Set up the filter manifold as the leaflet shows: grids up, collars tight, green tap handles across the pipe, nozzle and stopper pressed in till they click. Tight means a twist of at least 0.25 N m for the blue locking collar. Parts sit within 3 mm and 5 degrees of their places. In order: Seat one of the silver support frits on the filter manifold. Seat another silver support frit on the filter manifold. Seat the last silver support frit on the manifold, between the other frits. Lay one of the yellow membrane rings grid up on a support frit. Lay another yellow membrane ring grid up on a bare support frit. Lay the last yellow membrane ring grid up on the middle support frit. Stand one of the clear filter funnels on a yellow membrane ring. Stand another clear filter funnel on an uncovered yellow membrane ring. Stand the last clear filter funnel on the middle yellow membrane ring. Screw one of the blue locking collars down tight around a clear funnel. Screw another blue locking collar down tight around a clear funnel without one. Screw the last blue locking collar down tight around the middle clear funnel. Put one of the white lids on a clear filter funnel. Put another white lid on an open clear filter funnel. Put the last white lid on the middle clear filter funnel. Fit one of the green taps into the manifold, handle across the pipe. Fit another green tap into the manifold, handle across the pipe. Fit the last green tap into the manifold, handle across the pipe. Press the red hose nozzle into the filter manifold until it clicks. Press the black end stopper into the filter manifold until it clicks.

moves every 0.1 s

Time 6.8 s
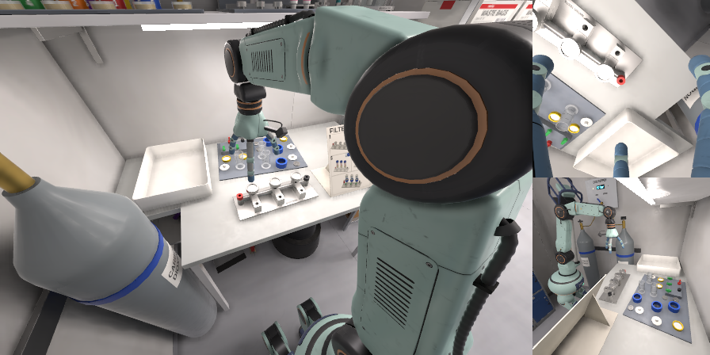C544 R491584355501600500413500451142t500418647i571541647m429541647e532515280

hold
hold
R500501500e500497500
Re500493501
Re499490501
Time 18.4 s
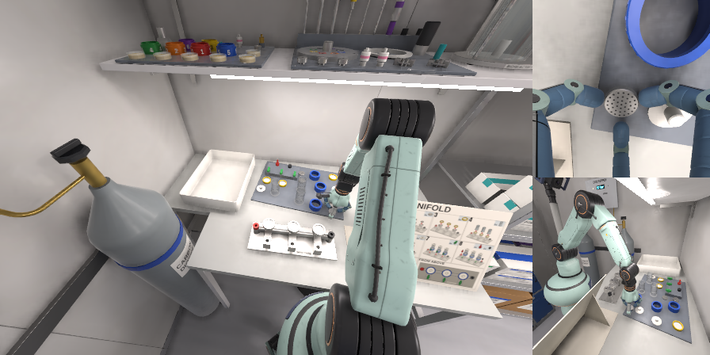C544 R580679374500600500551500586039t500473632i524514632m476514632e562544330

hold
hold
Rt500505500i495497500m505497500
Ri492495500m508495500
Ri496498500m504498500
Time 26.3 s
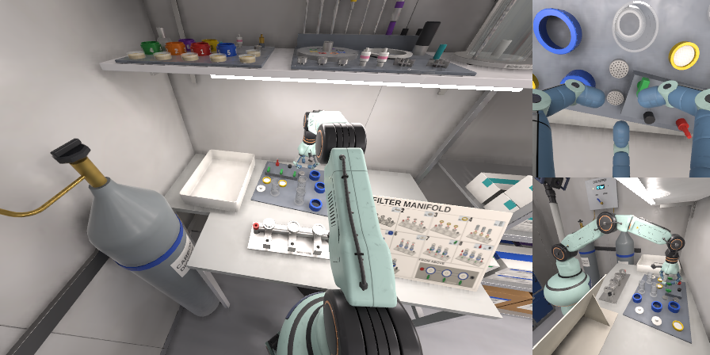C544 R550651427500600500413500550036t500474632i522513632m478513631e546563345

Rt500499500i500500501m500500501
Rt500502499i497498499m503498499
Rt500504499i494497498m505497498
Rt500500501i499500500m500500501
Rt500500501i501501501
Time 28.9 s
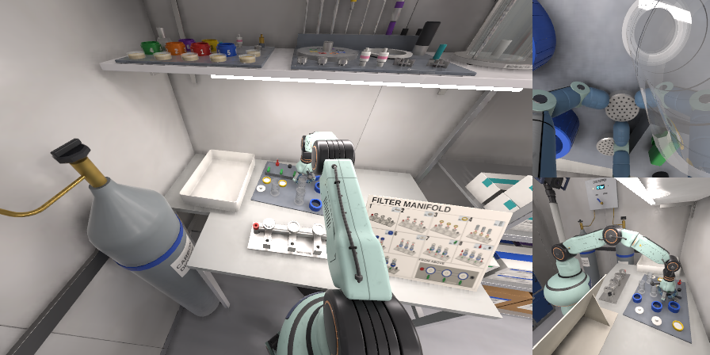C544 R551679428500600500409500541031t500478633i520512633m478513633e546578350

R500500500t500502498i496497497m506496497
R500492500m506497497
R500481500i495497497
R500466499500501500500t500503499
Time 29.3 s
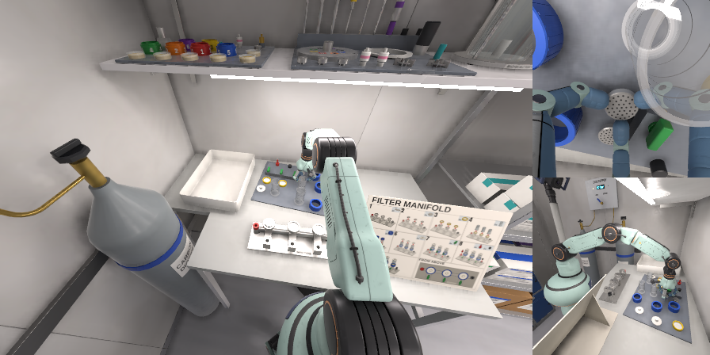C544 R551673427500600500409500541030t500478632i520511632m480512632e546576349

R500453497500502500500t500504498i494497497m506497497
R500447490500503500500
R501448479500503500500
R501462464499503500500t500505497i493497496m507497497
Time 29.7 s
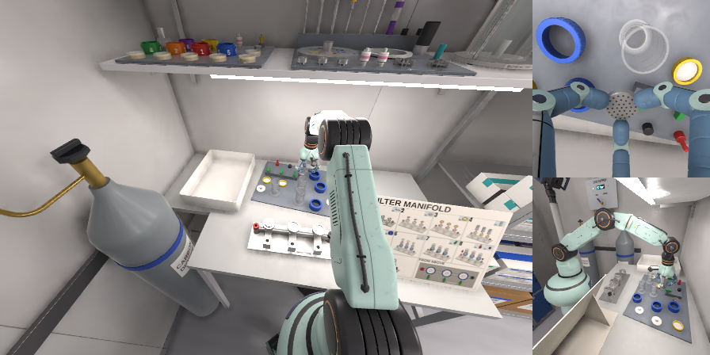C544 R552652421500600501411499545030t500478632i520511632m480512632e546559342

R501476450499504500500i492496495m508496496
R501489441499505500500t500506497
R502496436499505500500
R502500435499505500500
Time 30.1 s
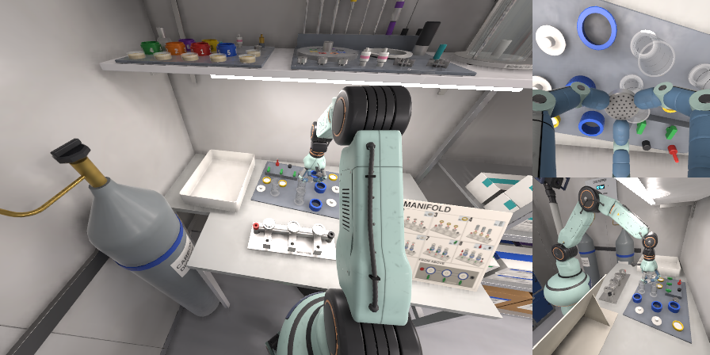C544 R552648395500600501414499551030t500478632i520511632m480512632e545537326

R501502435499505500500
R501503435499504500500
R502504435499504500500
R502504437499504500500
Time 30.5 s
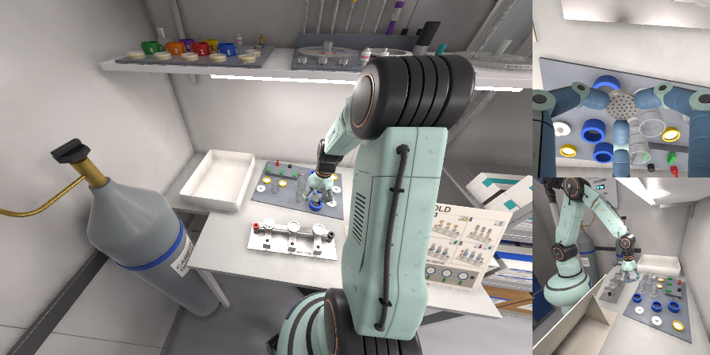C544 R553649367500600501418499557030t500478632i520511632m480512632e545524310

R502504438498504500500
R501504445498503500500
R501505455499502499500
R501508470499502499500
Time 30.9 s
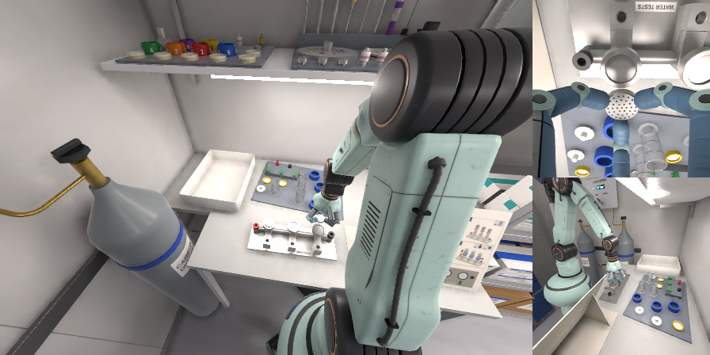C544 R553651345501600501420500560030t500478632i520511632m480512632e544517297

R500509481499501500500t500505497i493496496m507496496
R500507490t500504498i494497497m506497497
hold
hold
hold
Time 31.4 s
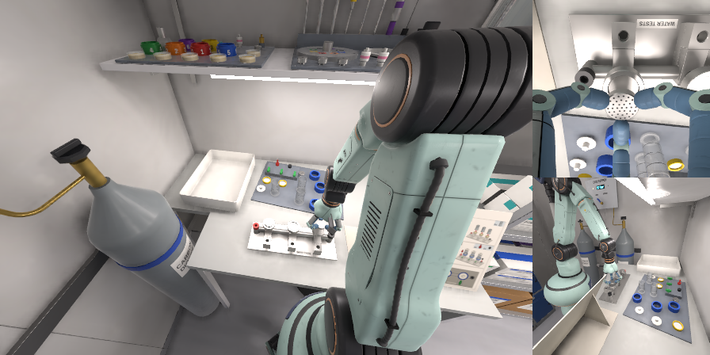C544 R553654341500600500420500560030t500478632i520511632m480512632e544517297

R499504499
R499509497
R499511497499500501500
R499511498
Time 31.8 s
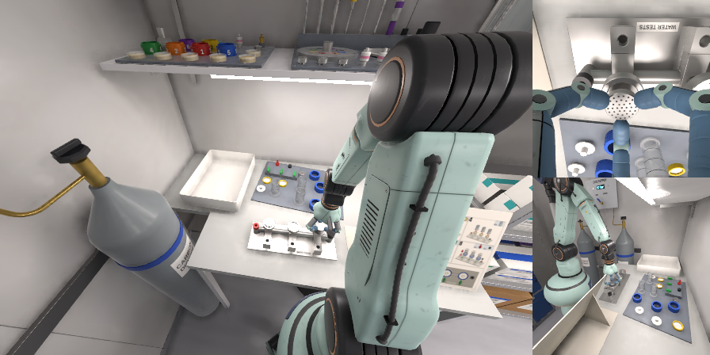C544 R553657340500600499420500560030t500478632i520511632m480512632e545518299

R499509499
R500506500
R500503500
hold
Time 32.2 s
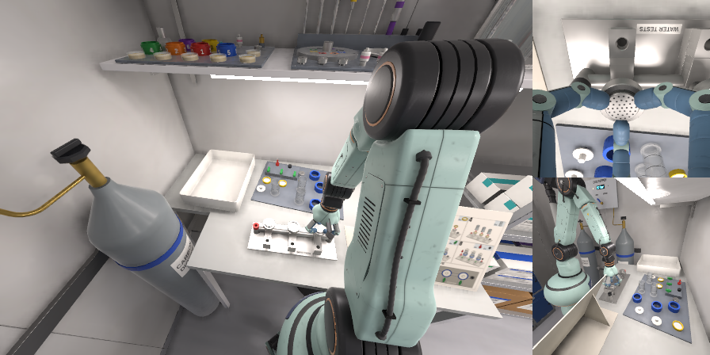C544 R553659340499600499420500560030t500478632i520512632m480512632e545520302

R500501500
Ri493497496
Ri494497497m505497497
Rt500501499i498499499m502499499
Rt500499500i501501500m499501500
Rt500496500i503502500m497502500
Rt500495500i504502500m496502500
Ri504502500
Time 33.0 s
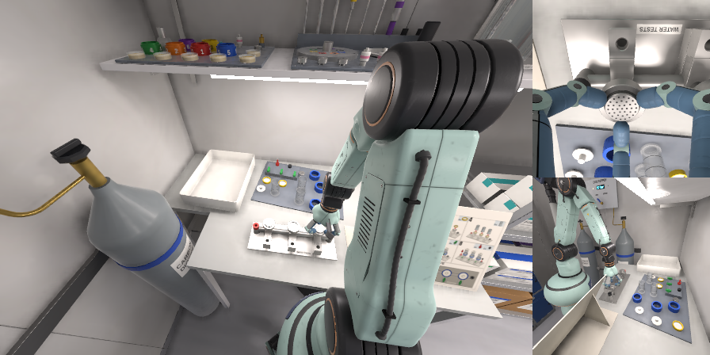C544 R553660340499600499420500560037t500474632i522513632m477514632e545520302

Rt500497500
hold
R500499501
R500494508
R501490518
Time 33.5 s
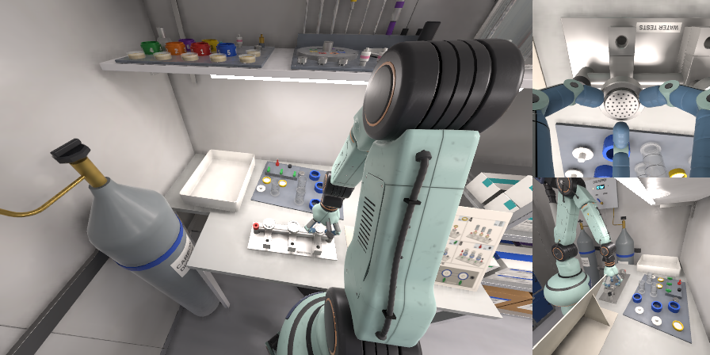C544 R553659341499600499420500560040t500472632i524514632m476514632e545520302

R501489533501498500500
R502490546501496501500
R503492555501495501500
R503493560502495501500
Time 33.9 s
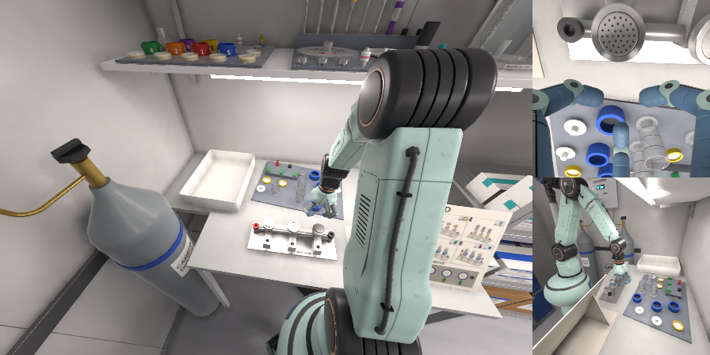C544 R554654360499600500417499556040t500472632i524514632m476514632e546523308

R502492562502494502500
R502492561503493502500
R503493561503492502500
R503495560503492501500
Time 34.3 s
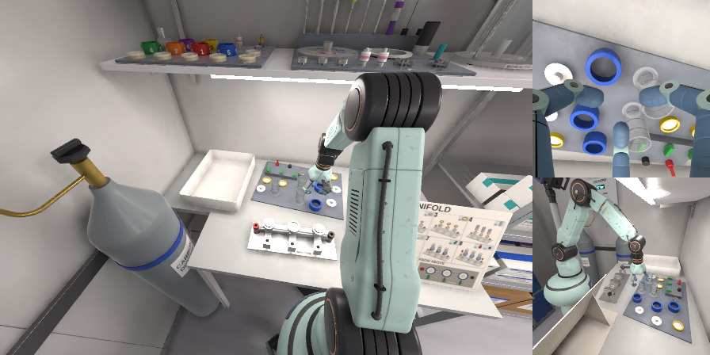C544 R555651387496600502412495547040t500472632i524514632m476514632e547532321

R503497561503492501500
R503499562503493502500
R503504561504493502500
R503509561504493501500
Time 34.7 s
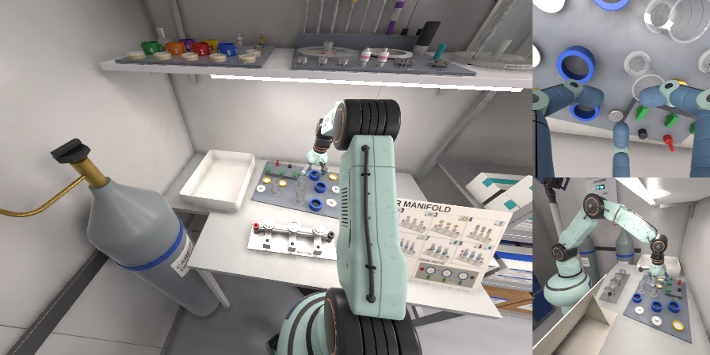C544 R556650414493600505407492537040t500472632i524514632m476514632e550548335

R502515557504493501500
R502520552503494501500
R502522543503495501500
R502522533503496501500
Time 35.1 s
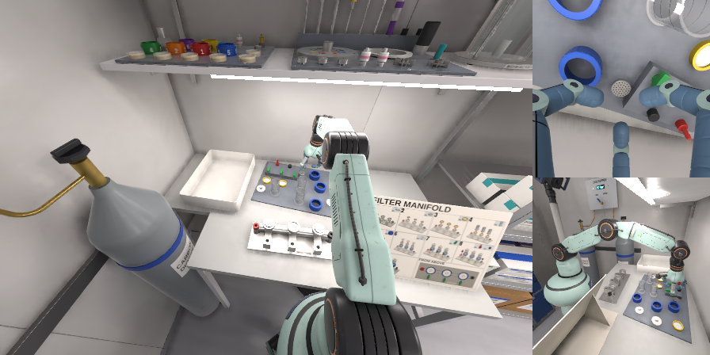C544 R557658436491599507404490528040t500472632i524514632m476514632e552574348

R501519521
R501515512
R500508506
hold
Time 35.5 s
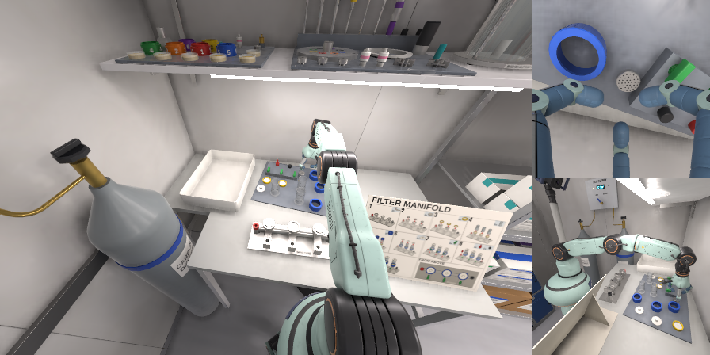C544 R557664442491599508404489526040t500472632i524514632m476514632e553590352

R500500500
hold
hold
Rt500506503i493496504m508496504
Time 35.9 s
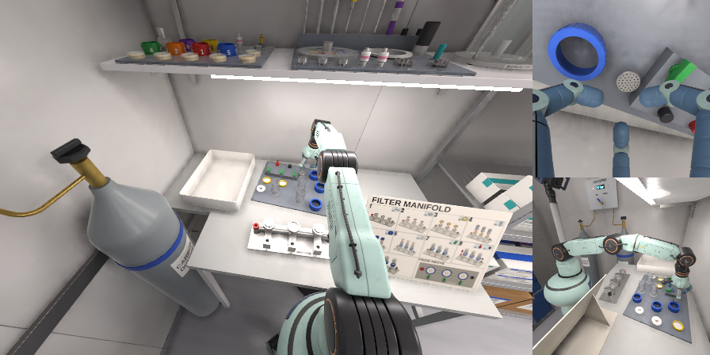C544 R557664443491599508404489526040t500472632i524514632m476514632e553589352

Rt500511508i494496504m506497504
Rt500517501i496497504m504498504
Rt500523493i501501505m498501505
Rt500525488i504502505m496502505
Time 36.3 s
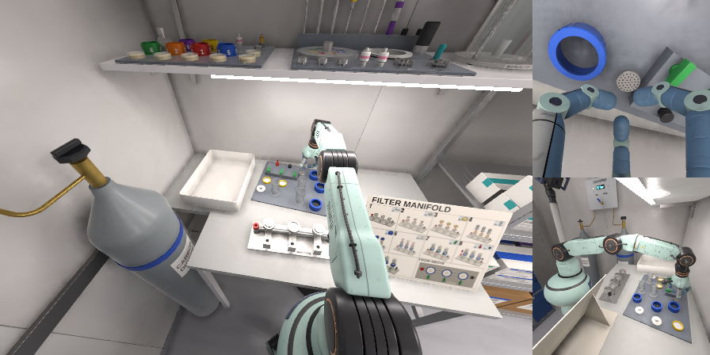C544 R557664443491599509404489526022t500490635i520511638m480512638e553589352

Rt500523487i504503505m496502505
Rt500520488i505503505m495503505
Rt500514491i505503505m495503505
Ri505503504m495503504
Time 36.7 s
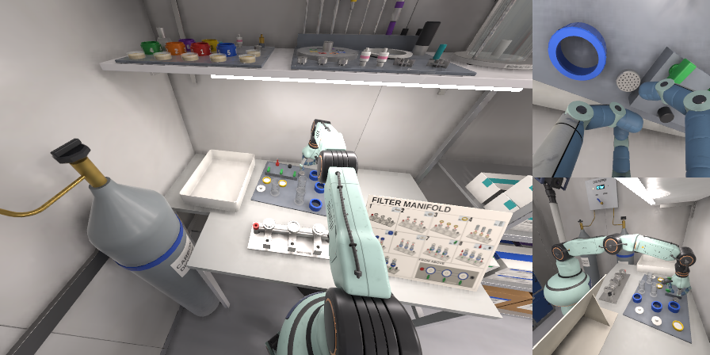C544 R557664443491599509404489526036t500516620i526515644m473515644e553589352

hold
Rt500501501
hold
R500501500t500500502
R500508501t500500502
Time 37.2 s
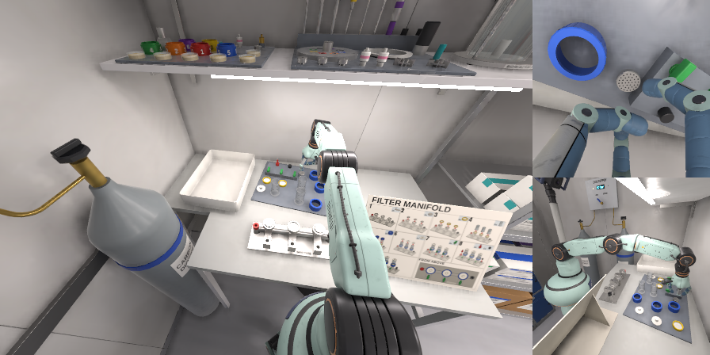C544 R557664443491599509404489526042t500519620i529517646m471517647e553589352

R499516501
R499522500t500501498
R500523500
R500519500
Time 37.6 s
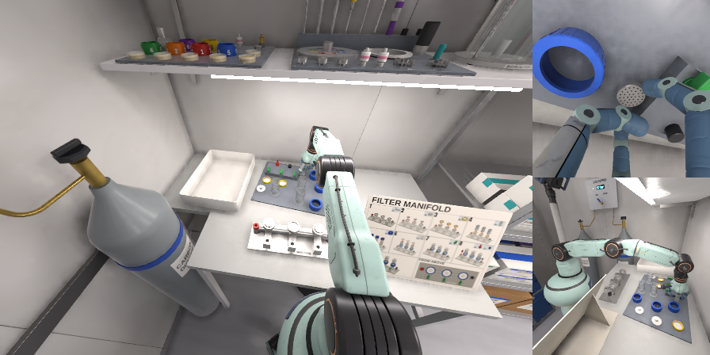C544 R557674443491599508404489526043t500520619i529517647m471517647e553595353

R500514500t500500499
R500507500
hold
Rt500500501
hold
Rt500500502i494496500m506496500
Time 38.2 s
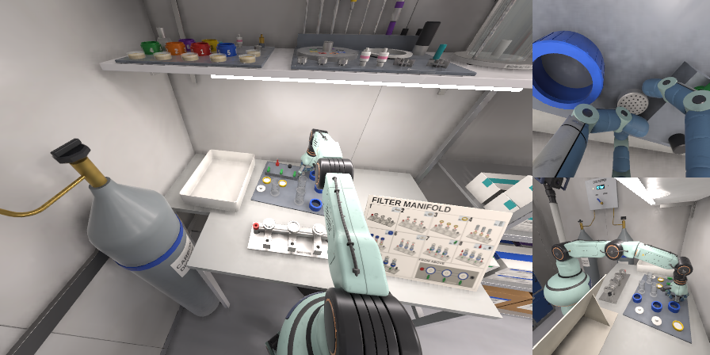C544 R557676443491599509404489526043t500520619i529517647m471517647e553597353

Rt500499502
Rt500499502i494496500
Ri494497500
Rt500500498i494497499
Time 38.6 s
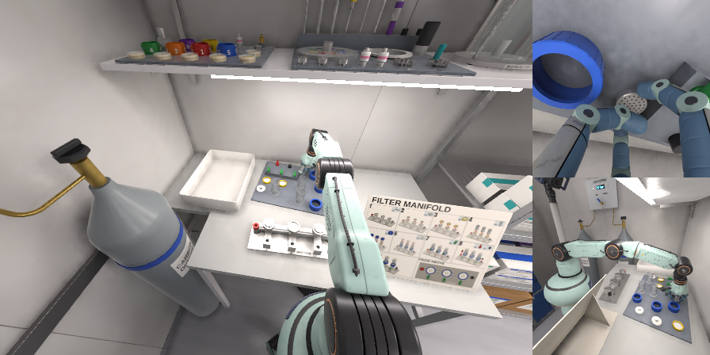C544 R557676443491599509404489526033t500519621i523513647m476513647e553597353

Ri494497499m502500500
Ri494497499m503500500
Ri496499498m505500499
Ri497501498m506499499
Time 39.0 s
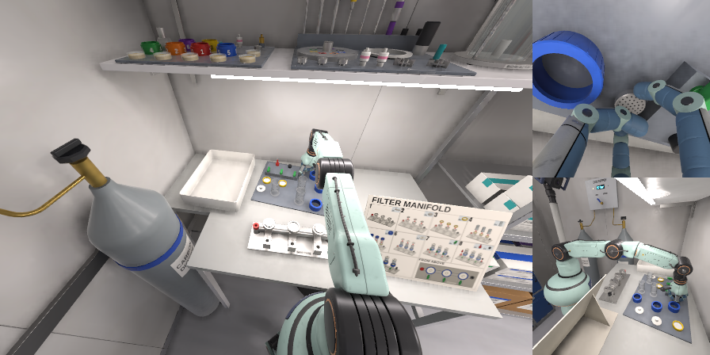C544 R557676443491599509404489526032t500520619i521511647m476514647e553597353

Ri499503498m507499498
Rt500500501i500504499m508499498
Ri501505499
hold
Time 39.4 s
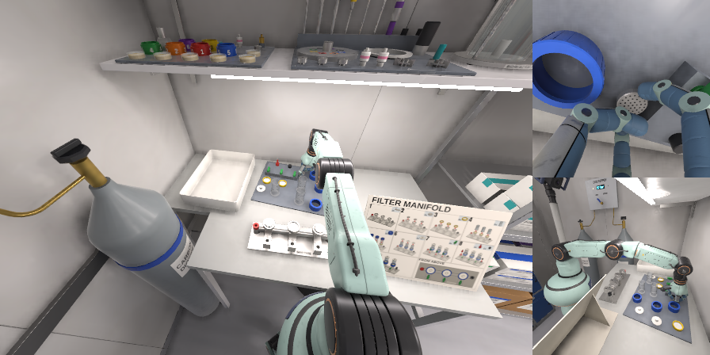C544 R557676443491599509404489526033t500520620i524516646m479513646e553597353

hold
R500501495
R500500489
R500500485
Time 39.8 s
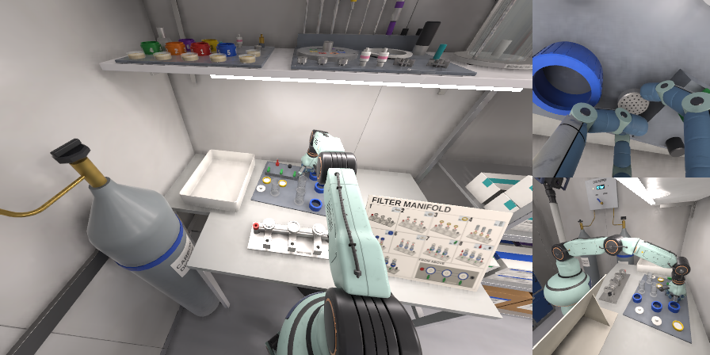C544 R557676440491599509404489526034t500520620i525517645m480513646e553590352

R500500485
R500500486
R500500486
R501500486
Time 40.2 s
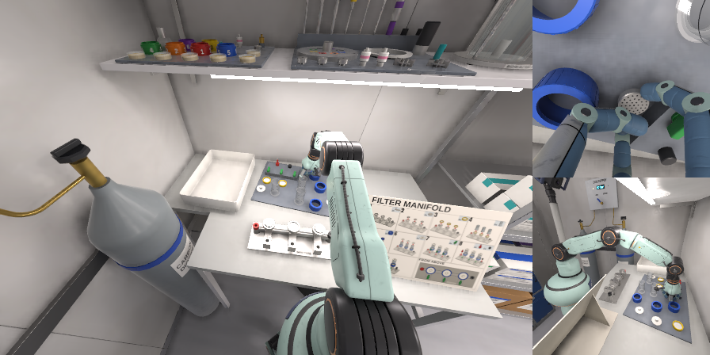C544 R557676434491599509404489526033t500519620i525518645m480513646e552579350

R501499488
R500500493
Rt500499503i498494501m496500500
Ri496490502m492500501
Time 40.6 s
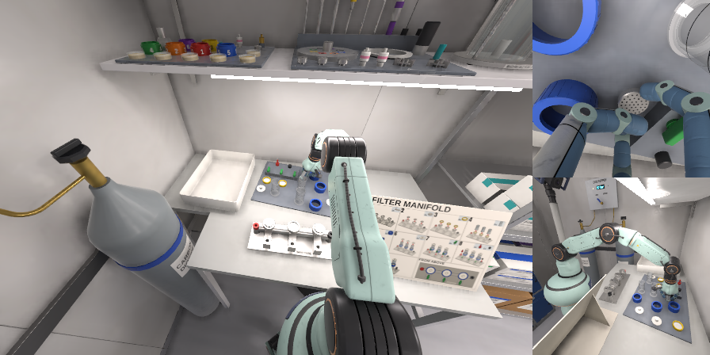C544 R557676431491599509404489526033t500519621i524516646m479513646e552575349

R500500500i495487502m490500501
Rt500500501i500495501m488505500
Ri505503499m495505499
Ri506510497m499504499
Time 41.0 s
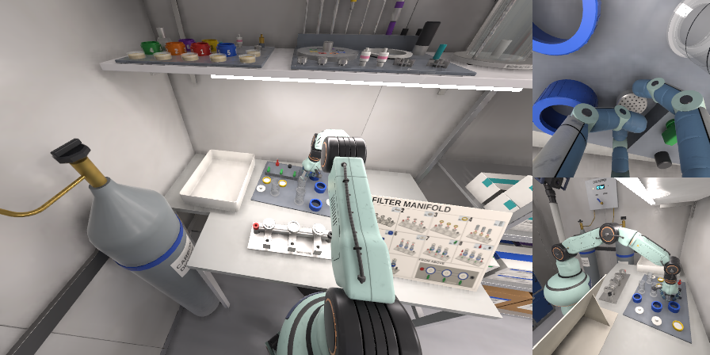C544 R557676431491599508404489526038t500519623i524510647m469517646e552575349

Ri504514497
Rt500501496i505509498m502500500
Ri503502501
Rt500501496i502497502
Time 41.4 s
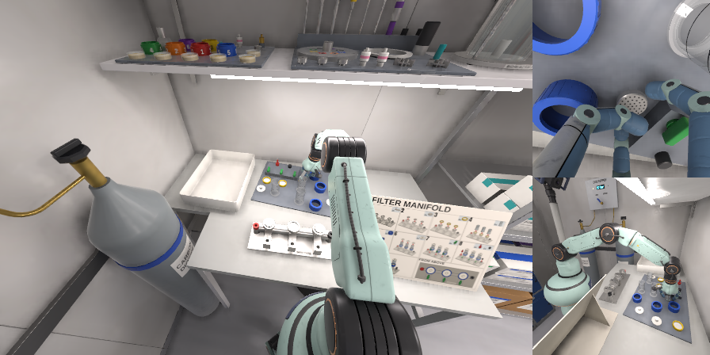C544 R557676431491599509404489526044t500520620i529520645m471517646e552575349

Rt500500498m500500501
hold
Ri500499500
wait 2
R500493500t500474512i495497486m505496486
